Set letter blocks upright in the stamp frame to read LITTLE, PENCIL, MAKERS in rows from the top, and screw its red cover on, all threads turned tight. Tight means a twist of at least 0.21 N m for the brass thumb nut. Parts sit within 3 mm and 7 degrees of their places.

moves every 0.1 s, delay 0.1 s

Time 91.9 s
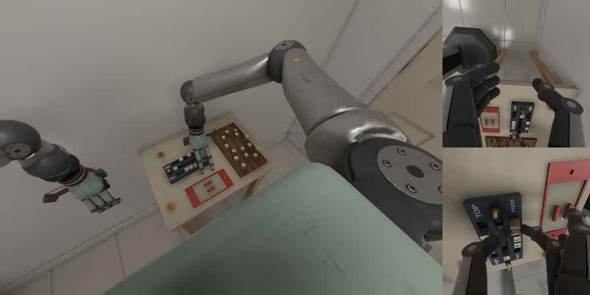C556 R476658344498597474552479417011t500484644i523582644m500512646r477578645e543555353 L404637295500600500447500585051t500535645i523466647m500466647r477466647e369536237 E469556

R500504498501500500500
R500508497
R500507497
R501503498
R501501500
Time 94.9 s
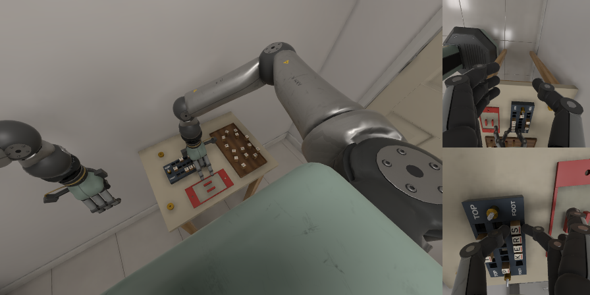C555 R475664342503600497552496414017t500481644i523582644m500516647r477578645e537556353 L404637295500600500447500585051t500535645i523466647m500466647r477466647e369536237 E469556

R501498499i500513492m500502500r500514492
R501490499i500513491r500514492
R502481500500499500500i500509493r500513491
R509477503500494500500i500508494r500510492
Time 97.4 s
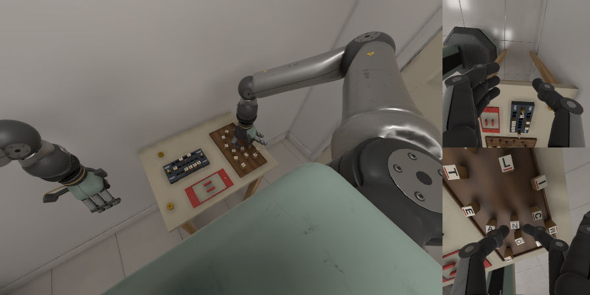C556 R527658361505600501597495522021t500480644i523601631m500518647r477601631e584548346 L403637295500600500447500585051t500535645i523466647m500466647r477466647e369536237 E469556

hold
hold
R500506499
R500512499
R500511499
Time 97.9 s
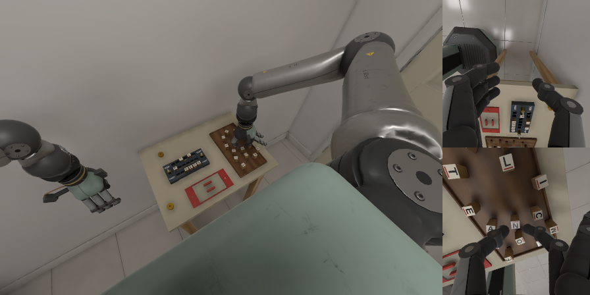C555 R527659361505600501597495522021t500480644i523601631m500518647r477601631e584548346 L403637295500600500447500585051t500535645i523466647m500466647r477466647e369536237 E469556

R500507500
R500503499
hold
hold
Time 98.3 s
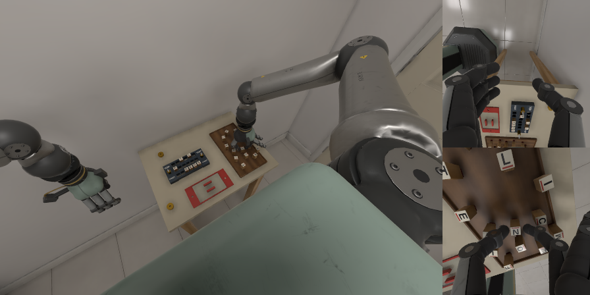C556 R527663361505600501597495522021t500480644i523601631m500518647r477601631e583550347 L403637295500600500447500585051t500535645i523466647m500466647r477466647e369536237 E469556

hold
Rt500502501i500502498m500496500r500502498
Rt500504501m500495500
Rt500504500m500495500
Rt500505500m500495500
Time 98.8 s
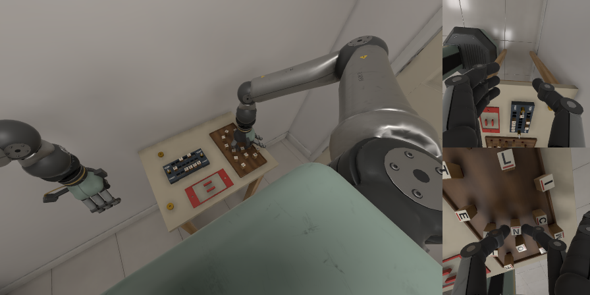C556 R527663361505600501597495522016t500482645i523600631m500515647r477600632e583550347 L403637295500600500447500585051t500535645i523466647m500466647r477466647e369536237 E469556

Rt500503500m500497500
Rt500505498i500502499m500492497r500502498
Rt500509496i500499501m500485493r500499501
Rt500513494i500495504m500480490r500496503
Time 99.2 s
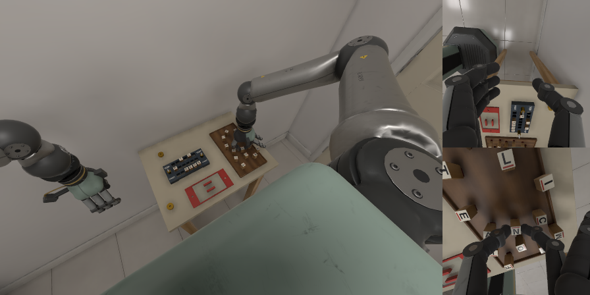C556 R527663361505600501597495522012t500484645i523601631m500513647r477599632e583550347 L403637295500600500447500585051t500535645i523466647m500466647r477466647e369536237 E469556

R500496499i500494505r500494505
R500489499i500494505r500493505
R500481499i500494505r500493505
R500474499i500494504
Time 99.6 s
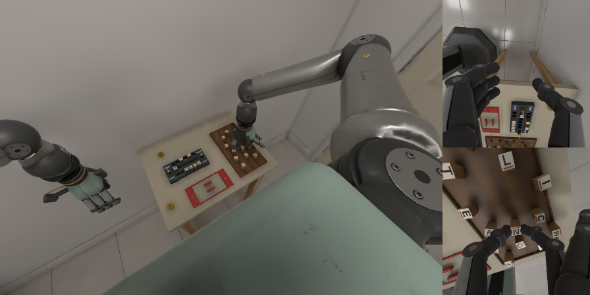C556 R527661361505600501597495522010t500485645i523596635m500513646r477594637e583549346 L403637295500600500447500585051t500535645i523466647m500466647r477466647e369536237 E469556

R496474498501505501500r500495503
R489480495501515502500i500496502
R477488491500528503500i500495503r500496502
R463494488501543505500i500494503r500496502e478501509 Le500501501
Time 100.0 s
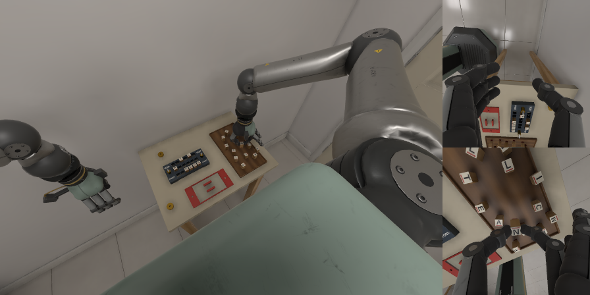C555 R523651360503600501600497506010t500485644i523588640m500513646r477587641e585546346 L403637295500600500447500585051t500535645i523466647m500466647r477466647e369536237 E469556

R456498485500552506500i500494503r500496502e475504511
R454499484499555507500i500495502r500496502e474508510
R454500484498556508500i500495502r500496502e474509509
R455500484497556508500e472509508
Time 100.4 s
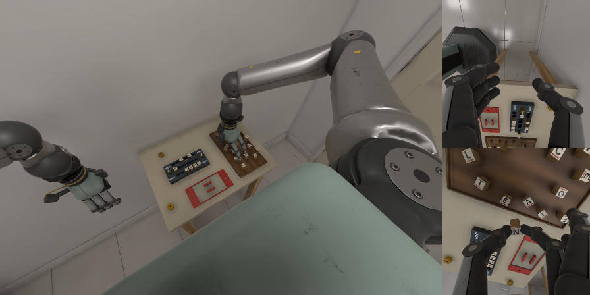C556 R505651354496600501576504435010t500485644i523581643m500513646r477582643e576548349 L404637295500600500447500585051t500535645i523466647m500466647r477466647e369536237 E469556

R456498485495555507500
R455498484494555507500i500498501r500498501
R456499484493555508500
R456499485491555508500
